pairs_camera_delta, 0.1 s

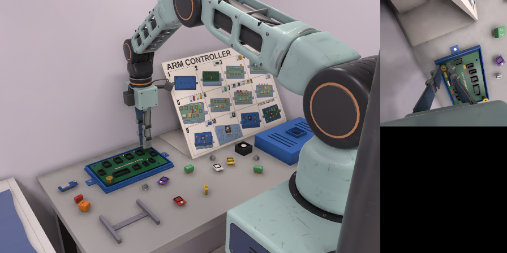R -138 42 1152, 0 89 45, 53 38 -76, 16. Base. Camera 598, -1 -89 -45

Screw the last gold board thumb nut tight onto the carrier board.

position x=+1 y=+1 z=+1 rotation rx=+0.0 ry=+0.6 rz=+0.3 grip=-16 | base forward=+0 left=+0 turn_left=+0.0
